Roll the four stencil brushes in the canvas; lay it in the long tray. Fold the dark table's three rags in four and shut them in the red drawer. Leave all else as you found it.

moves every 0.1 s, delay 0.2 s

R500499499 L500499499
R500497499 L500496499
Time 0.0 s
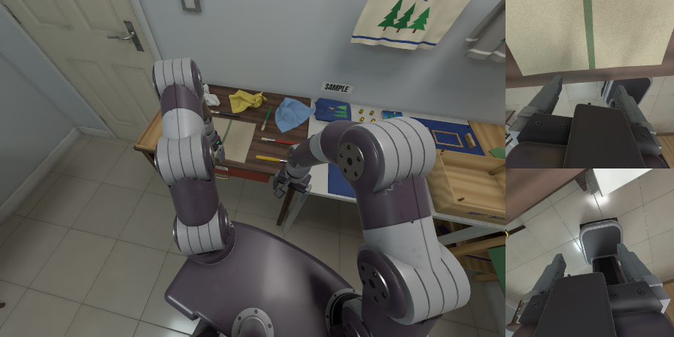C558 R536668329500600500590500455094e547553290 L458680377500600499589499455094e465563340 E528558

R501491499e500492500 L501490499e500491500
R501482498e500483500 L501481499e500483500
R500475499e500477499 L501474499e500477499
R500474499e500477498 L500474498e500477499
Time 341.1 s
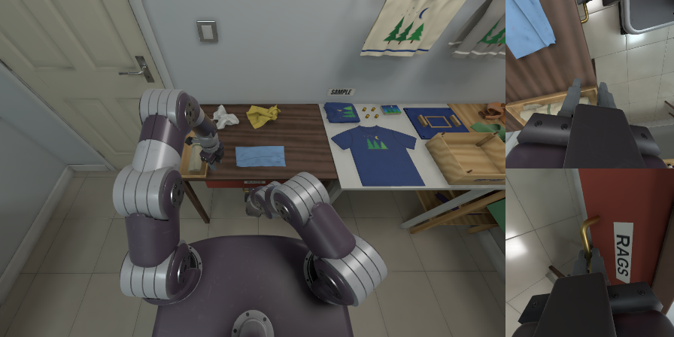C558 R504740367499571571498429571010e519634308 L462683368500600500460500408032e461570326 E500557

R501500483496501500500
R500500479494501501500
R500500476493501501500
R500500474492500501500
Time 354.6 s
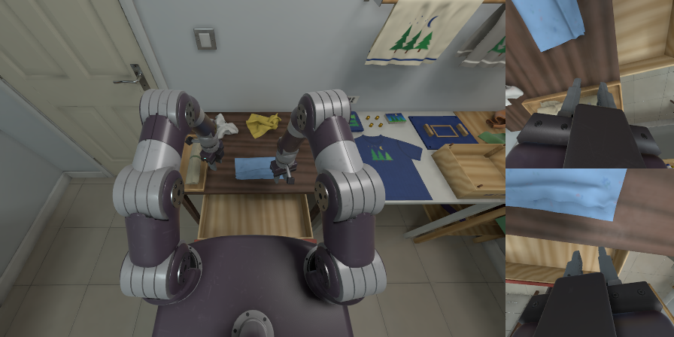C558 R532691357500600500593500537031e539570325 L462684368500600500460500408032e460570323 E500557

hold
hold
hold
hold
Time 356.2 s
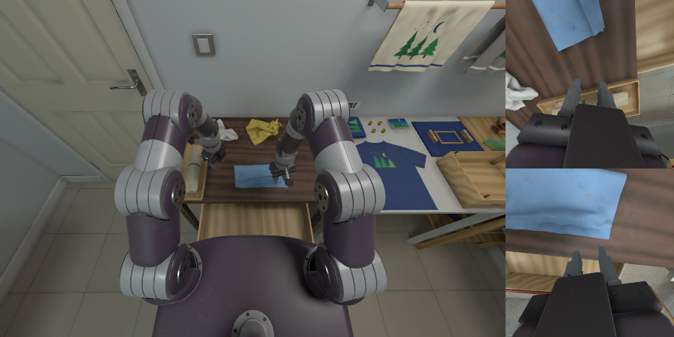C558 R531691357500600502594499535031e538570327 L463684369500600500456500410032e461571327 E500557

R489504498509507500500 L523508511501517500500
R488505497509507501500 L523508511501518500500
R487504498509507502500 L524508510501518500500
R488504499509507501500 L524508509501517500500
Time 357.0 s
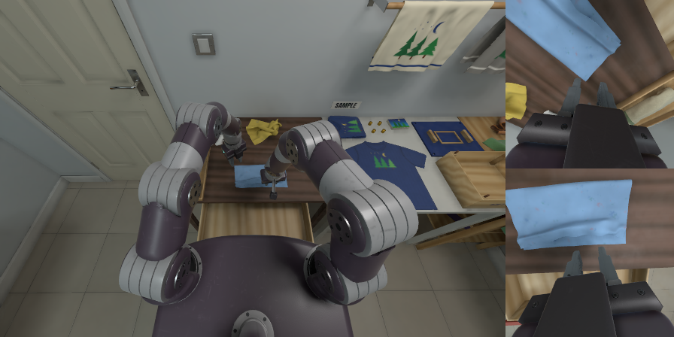C558 R521696357499596526599496516031e533577313 L483692379500600500418499443032e473582332 E500557

R490506509505503502500 L531512507502517500500
R489506509505503502500 L531512506502518500500
R489506508506503502500 L531512506502518500500
R490506509506503501500 L530512507501516500500
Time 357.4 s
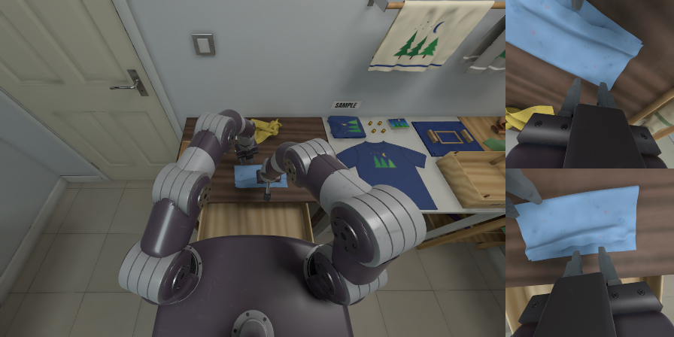C558 R517699360498594533599498511031e533584307 L496697383499600501406500466032e480591333 E500557

R491505508505502501500 L527511506501515500500
R493504506504502501500e497510500 L520509504501512499500
R494502504503501501500e498507500 L514506502501508499500e504510501
Re499504499 L507502501501504499500
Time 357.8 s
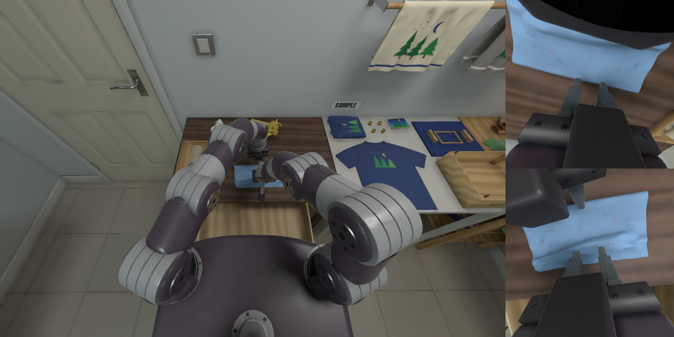C558 R513702364498592540600500507031e532592304 L507702386499600503401499489032e487602333 E500557

L503500500
hold
hold
hold
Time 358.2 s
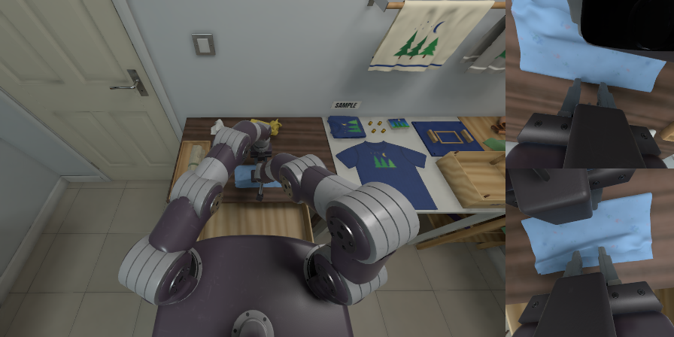C558 R511702365497591542600500506031e531594304 L510704387500600503400500494032e489604334 E500557

hold
R499499500 L499499499
L498499499
hold
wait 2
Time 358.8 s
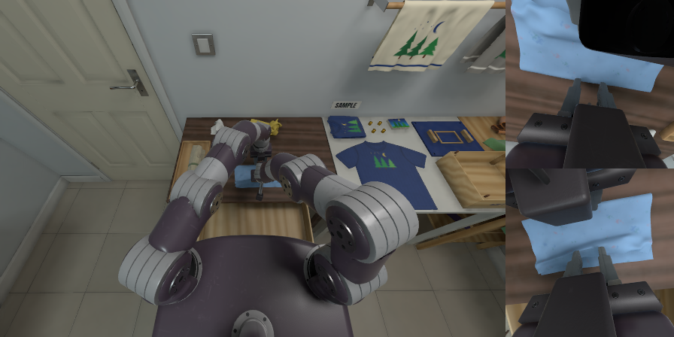C558 R511702365497591542600500506031e531594304 L510704387500600503400500494032e489604334 E500557

R499501500501501500500 L500501499
R499503500501501500503 L500503499500501500500
R500506501500502500500e497506506 L500506498500502500500
R500509503e496505510 L500508497500502500504
R499510504500502500500 L500510497501502500500
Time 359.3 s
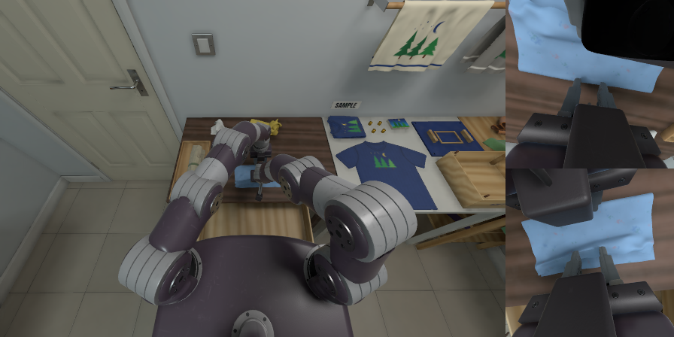C558 R511703365498590542600500505034e531595303 L510705387500600503400500495032e489605334 E500557

R499509503500502500500 L500509497501502500500
R499506502 L501507497
R499504501501501500500 L501504498500501500500
L500501499
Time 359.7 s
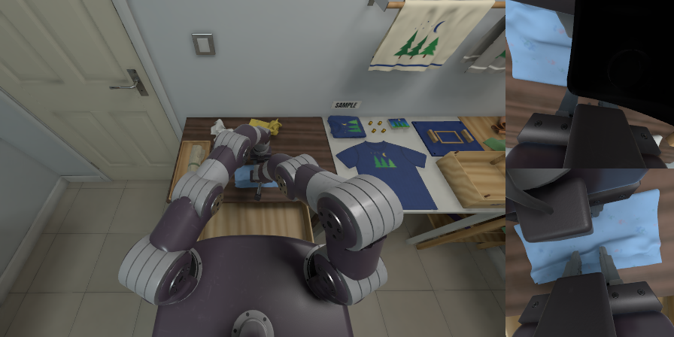C558 R511707367499591542600500502034e530598306 L510709386500600504400500498036e489608333 E500557

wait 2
L500499499
hold
R500500500 L500500499
R500501500 L500501499
R500502500 L499502500
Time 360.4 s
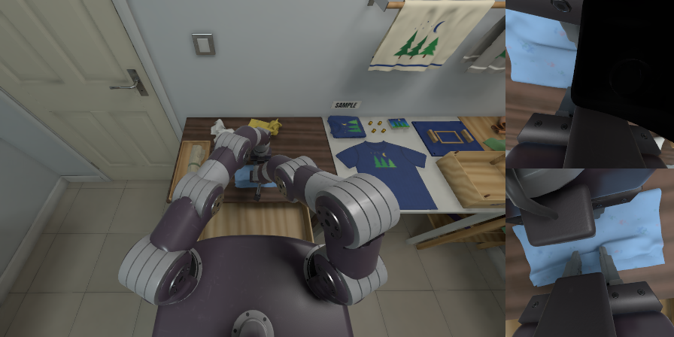C558 R511708367499591543600500502034e530599306 L510710386500600504400500498036e489609333 E500557

R500502499 L499502500
R500502499 L500502499
R500502499500500500494 L500502499500500500492
L500503500
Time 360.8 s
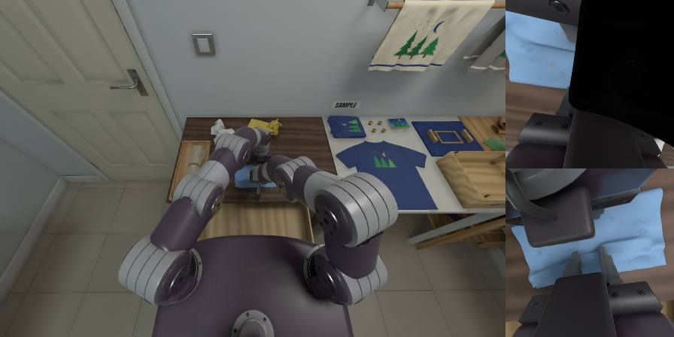C558 R511709368499590543600500502034e530600307 L510711386500600504400500498036e489610334 E500557

hold
L499502499500500500503
R501502499499500500496 L499502499500500500496
hold
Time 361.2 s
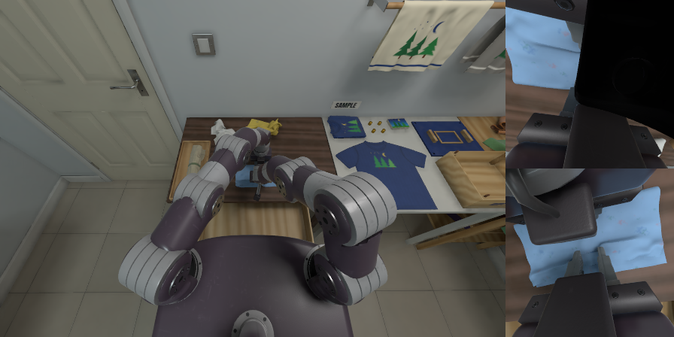C558 R510709368499590543600500502029e530601308 L510711387500600503400500498028e489611334 E500557

hold
L500503499
R501502499500500499493 L500502499500500500494
hold
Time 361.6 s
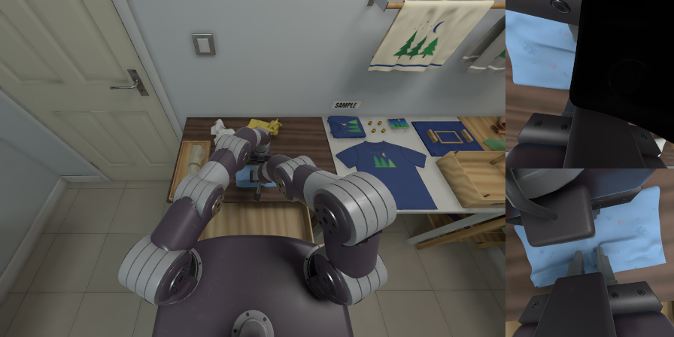C558 R511709368499591542600501502025e530600308 L510711387500600503400500498024e489611334 E500557

R500502499500500500495 L500503499501500500494
hold
R501502498500500500495 L500502499500500500496
hold
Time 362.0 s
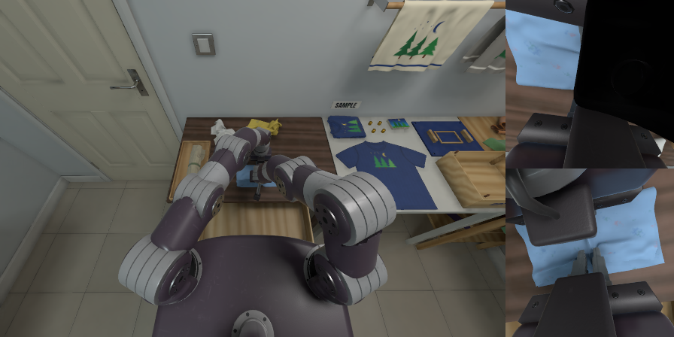C558 R510709369499590543600500502014e530600308 L510711387500600503400500498013e489611334 E500557

R501502498499500500497 L499502499500500500497
hold
hold
hold
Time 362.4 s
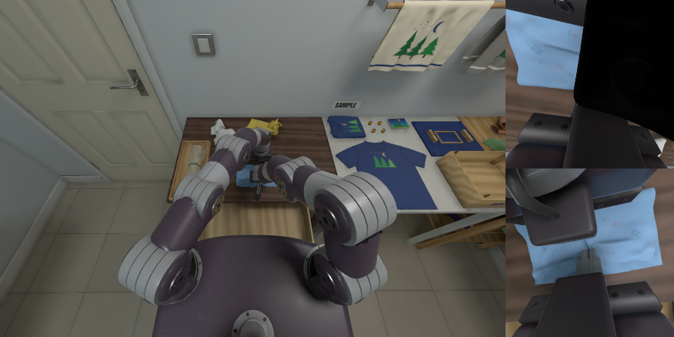C558 R510709369499590543600501502003e530600308 L510711387500600503400500498007e489611334 E500557

R500503498500500499500 L499503499
hold
R501502498
L499502499
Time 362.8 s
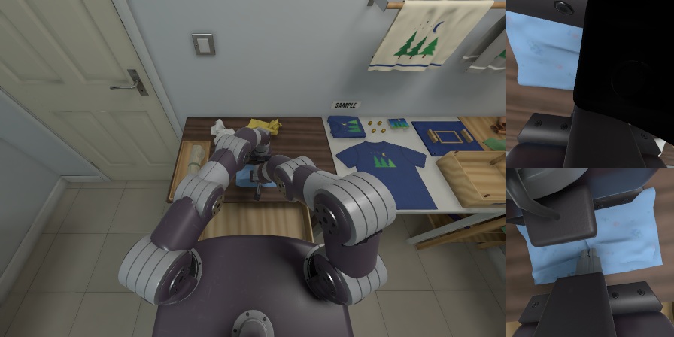C558 R510709369499590543600500502003e529600308 L510711387500600503400500498007e489611334 E500557

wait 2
R500503498 L499503499
hold
R501502498
L499502499
hold
R500503498
hold
R501502498 L499503499
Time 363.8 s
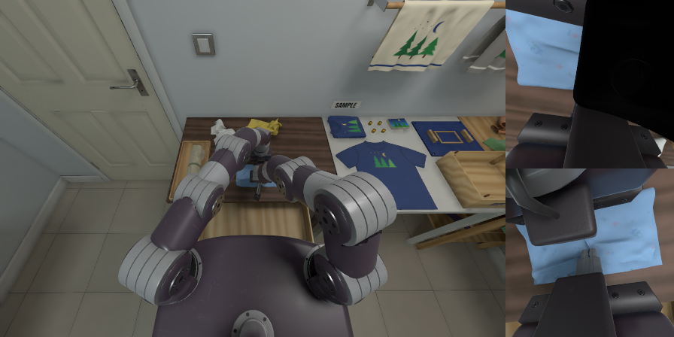C558 R511709369499590543600500502003e530600308 L510711387500600503400500498007e489611334 E500557

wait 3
L499502498
R500503498
L499503499
hold
R500502498
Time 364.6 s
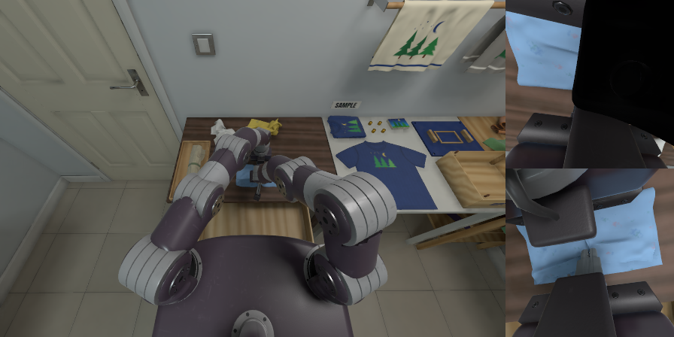C558 R510709369499590543600500502003e529601308 L510711387500600504400500498007e489611334 E500557

hold
hold
L499502499
hold
R501503498
hold
R500502498
L499503499
hold
hold
L499502499
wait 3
L499503499
hold
hold
R501503499 L499502499
hold
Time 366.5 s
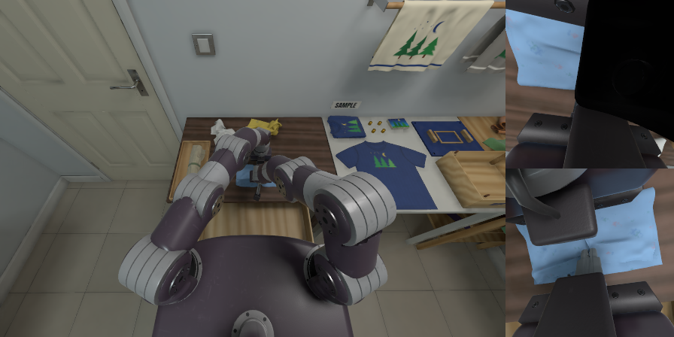C558 R510709369499590543600500502003e529601308 L510711387500600503400500498007e489611334 E500557

R500502498
L499503499
hold
hold
L499502499
hold
hold
L499503499
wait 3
R501499498 L499499498
R501495498 L499495498
R500488498 L500488498
R499481497 L500481497
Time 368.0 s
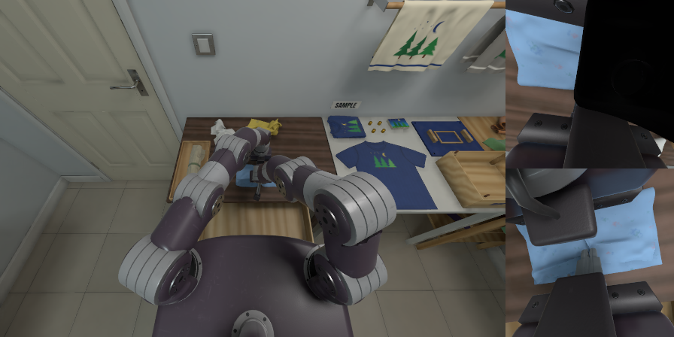C558 R511709368499590543600500502003e529600307 L510710387500600503400500498007e489611334 E500557

R499477496e499476502 L499476496500499500495e500489500
R500474496500499500500 L499473496
R500472496500498500500 L498471496500498500500
R500470496499497500500 L497469495500497500500
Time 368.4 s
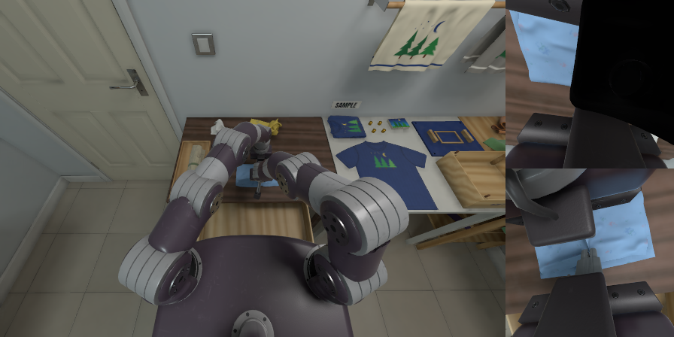C558 R511704367499591542600500502003e530593306 L510705386500600504400500498003e489604332 E500557

R500468495499496500500 L496467494500497500500
R499467494500496500500 L496467494500496500500
R498469493500495500500 L494469492499495500500
R496474492500493499500 L492474490499493500500
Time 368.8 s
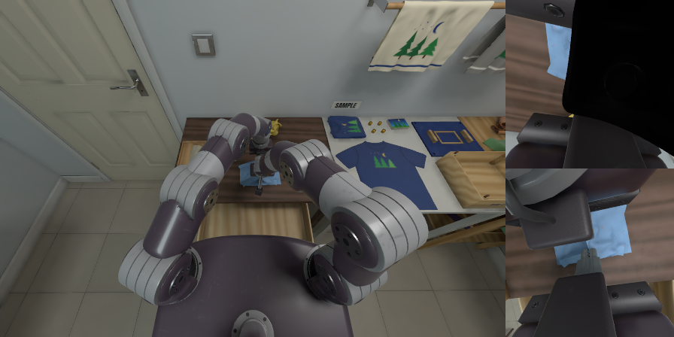C558 R511691366497591542600501506003e531582305 L509692384500600504400500494002e488593330 E500557

R494482491499491499500 L489481488499491500500
R492489489499489500500 L485488486500488500500
R491494488500487500500 L483493485500487500500
R490496487500486500500 L482496483499486500500
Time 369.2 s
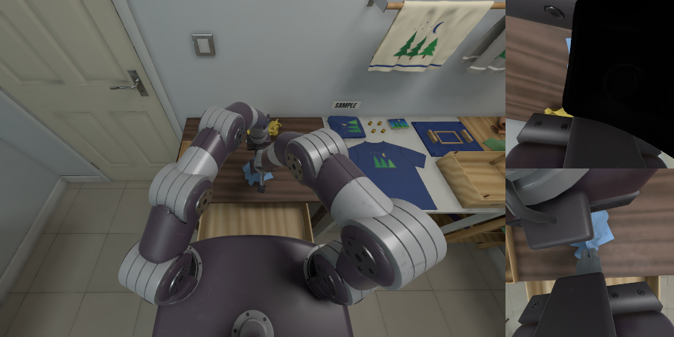C558 R509680364494590542599500514003e532571302 L507682381500600504401500486002e485581327 E500557

R490497485500486500500 L482497482499486500500
R489497486500486500500 L481497482500486500500
R490497486500485500500 L481496483500486501500
R490497486500485500500 L481496483499485501500
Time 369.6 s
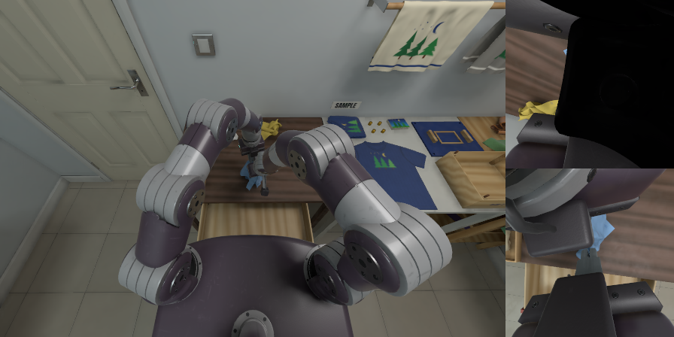C558 R505678358485590540594500534003e532568300 L499680374499600503406501465002e482574324 E500557

R490497486499486500500 L482497482499485500500
R489497486499486500500 L482497482500486500500
R489497486500485500500 L481497482500486500500
R490498486500485500500 L482497482499486500500
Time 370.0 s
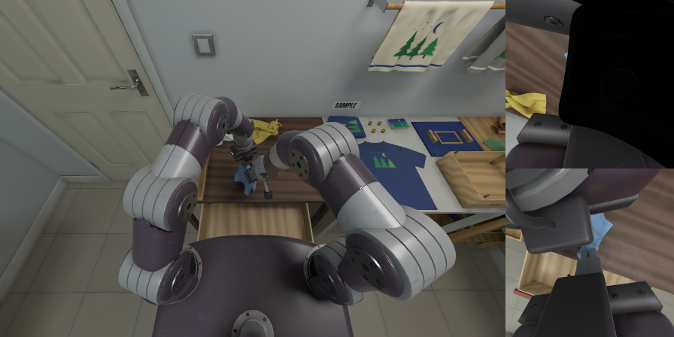C558 R501677352477591536585500553003e532565299 L492678367499600503416500446002e478568321 E500557

R491498486500486500500 L482498482499486500500
R490499486500486501500 L483499482500486500500
R489500487500486501500 L484500481500485500500
R489501487500485500500 L485500481500485501500
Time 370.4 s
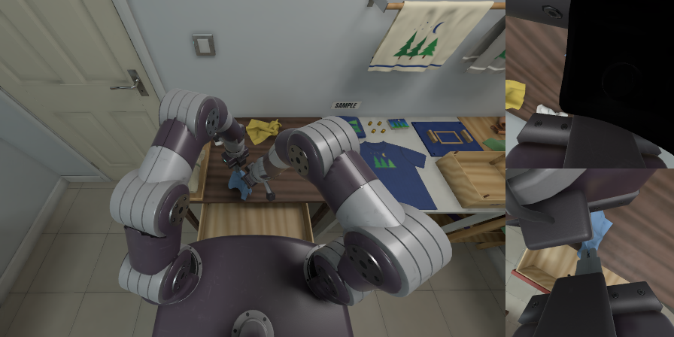C558 R497676347470591530572500570003e532562299 L484677359498600503428501430002e474564318 E500557

R489501488500485500500 L485501480499486501500
R489502489500486500500 L485501480499486500500
R488502489499486500500 L485502480500486500500
R489502488499486500500 L486502481500486500500
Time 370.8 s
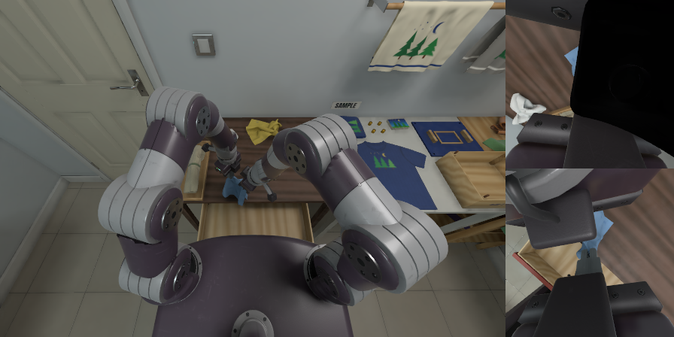C558 R493676342465590525557500582003e530562300 L479678353497600503443501418002e471561315 E500557

R489501488500486501500 L486502480499485500500
R489501488500486501500 L486502479499485500500
R489501488500485500500 L486501479500486500500
R489502488500485500500 L486501480500486500500
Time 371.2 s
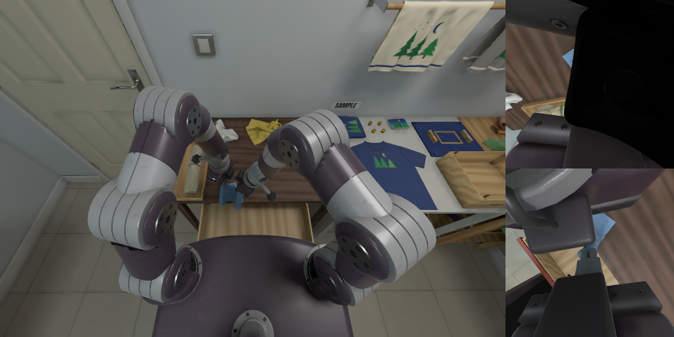C558 R488677337460591515537501593003e528562302 L472679343497600501463500407002e468559312 E500557

R489502489500486500500 L485502480500486500500
R490502489500486500500 L486502481500486501500
R491502489500487501500 L486502482499486501500
R491501490500488501500 L488501483499488500500
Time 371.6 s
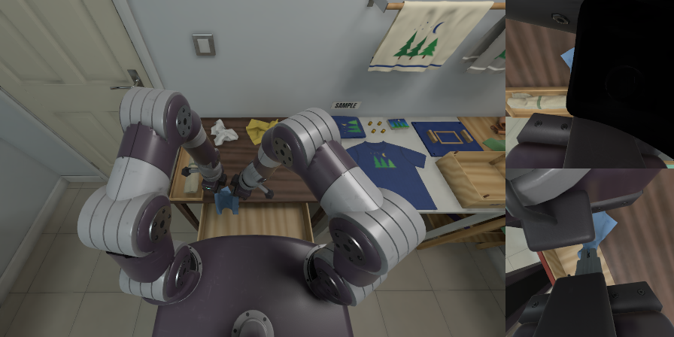C558 R484678332458591507517501599003e525563304 L466680335497600501483501401002e465557310 E500557

R493500492500490500500 L491501486500491500500
R496500494500493500500 L494500490500493500500
R498500496 L497500494
hold
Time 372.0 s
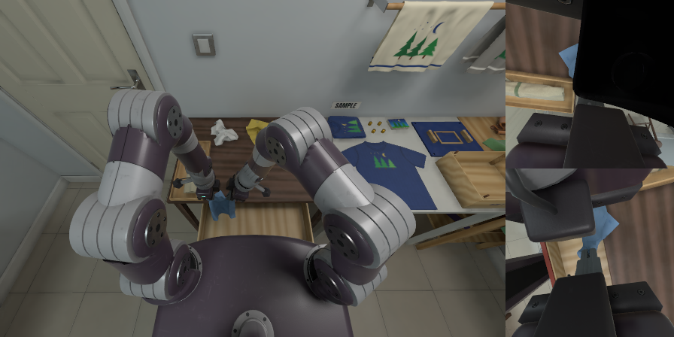C558 R480679329457590500501501600003e522563305 L462681329497600500499500400002e462556308 E500557

hold
hold
hold
hold
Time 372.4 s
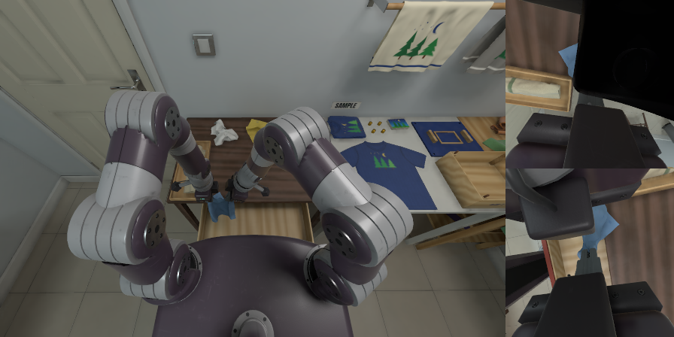C558 R480679328457590498497501600003e522564306 L461681327497600500504500400002e461556307 E500557

hold
L501499500
hold
hold
hold
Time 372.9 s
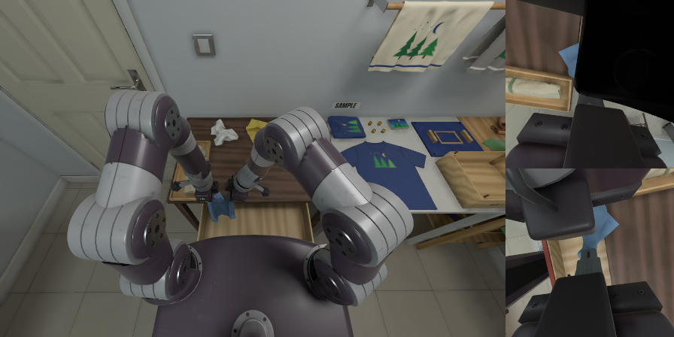C558 R480679328457590498497501600003e522563305 L461681327497600500504500400002e461556307 E500557

R505496503501502500500 L505496504500502500500
R509493507501505500500 L510492510500505500500
R515488512500510500500 L516488518500510500500
R520485516500513500500 L521485524500513500500
R523482519500515500500 L525482528500515500500
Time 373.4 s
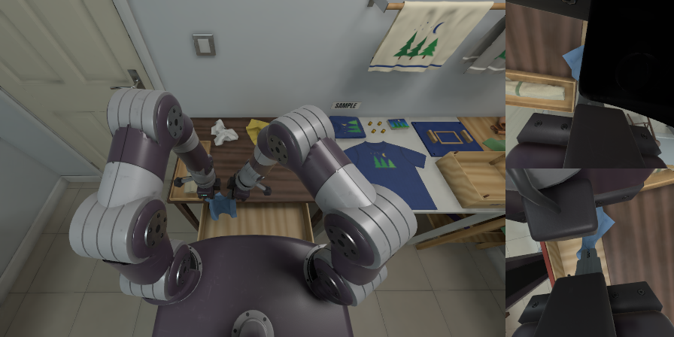C558 R481678329457590500500500600003e524562305 L463679329497600500500500400002e463556307 E500557

R525482520500516500500 L527481530501516500500
R526483520500517500500 L528482530501517500500
R526484521500517500500 L530484530500516500500
R527487521500516499500 L532486529500516499500
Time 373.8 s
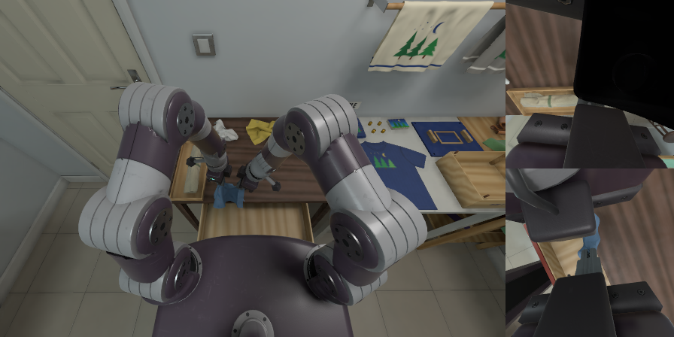C558 R491670339458590510523501597003e530557305 L473672343496600501476500403002e467554308 E500557

R528488521500516499500 L533487529500516499500
R528489520500516500500 L533488529501515500500
R528489520500516500500 L533489528501515500500
R528490520500515499500 L534489528501515499500
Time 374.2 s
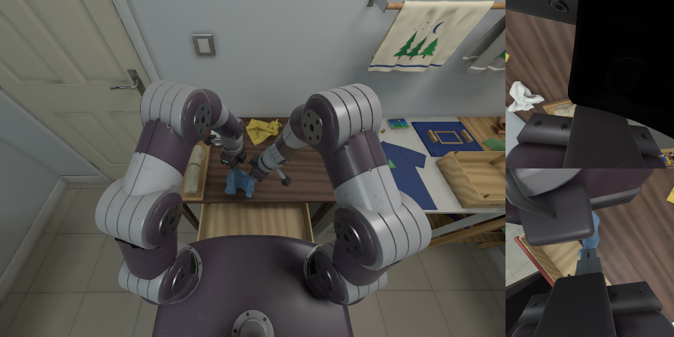C558 R502665348461590519546501589003e536552305 L486666356497600501455499411002e473556311 E500557

R527490520500515499500 L533489528501515499500
R526490520500515499500 L531490527501515499500
R524491518501514500500 L528491524500514500500
R519493513501510500500 L522493519501510500500
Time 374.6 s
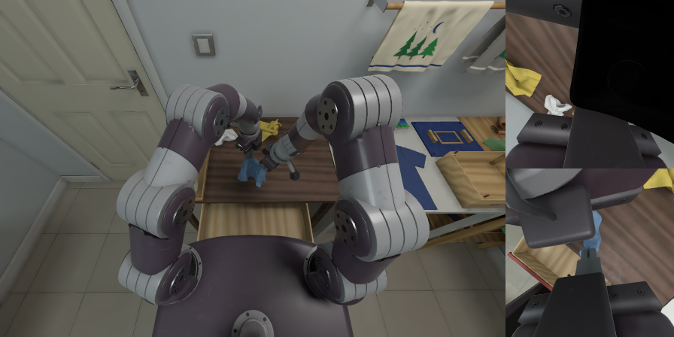C558 R513661357467591526564501577003e541549306 L499662368497600502436500423002e480561316 E500557

R513494509501507500500 L516495512501507500500
R506497504500504499500 L507497505
L501498501
hold
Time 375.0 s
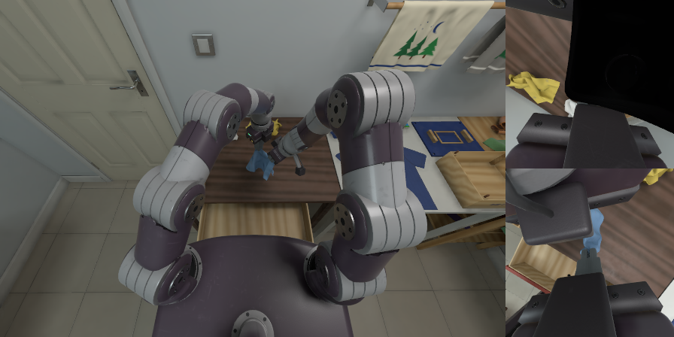C558 R520658363470590531574501567003e544547307 L508660376497600502426499432002e484566320 E500557

hold
hold
L500499499
L500499499500501500500
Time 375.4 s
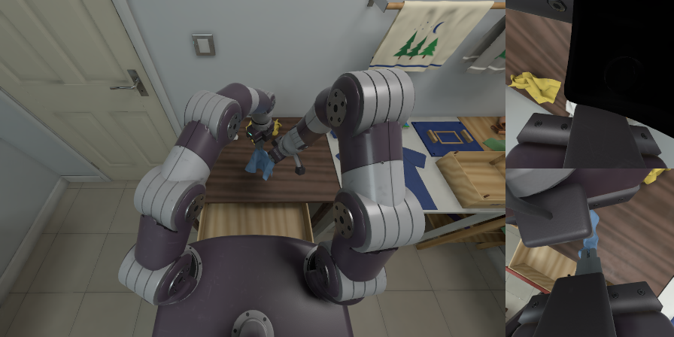C558 R520658363471591531574501567003e544547308 L508659376497600503426500432002e485567320 E500557

hold
hold
hold
hold
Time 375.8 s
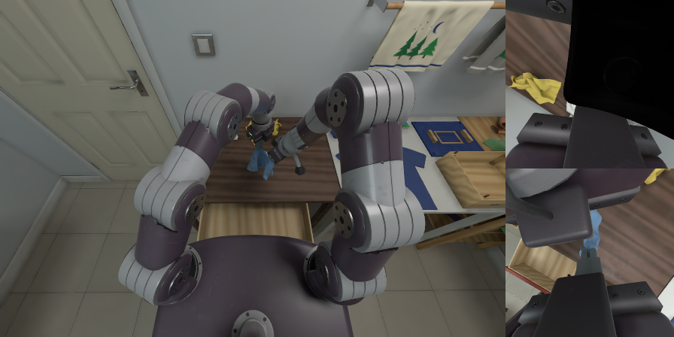C558 R520658363471591531574500567003e544547308 L508659376497600502426500433002e485567320 E500557

hold
hold
hold
hold
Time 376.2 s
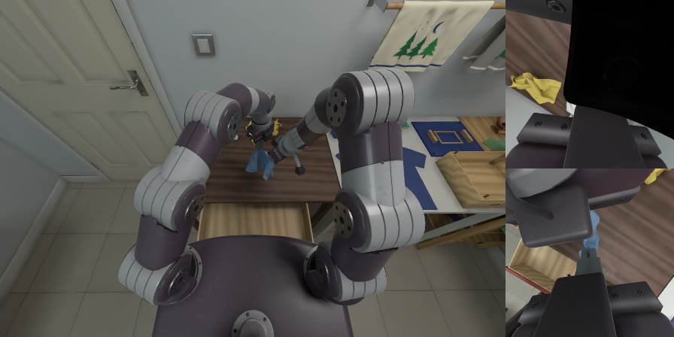C558 R520658363471591531574500567003e544547308 L508659376497600502426500433002e485567320 E500557

hold
hold
hold
hold
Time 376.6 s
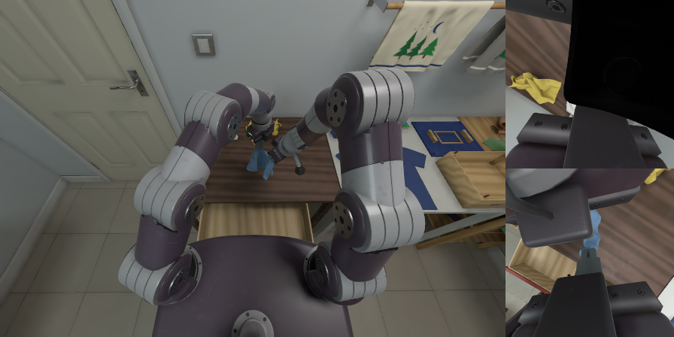C558 R520658363471591531574500567003e544547308 L508659376497600502426500433002e485567320 E500557

hold
hold
hold
hold
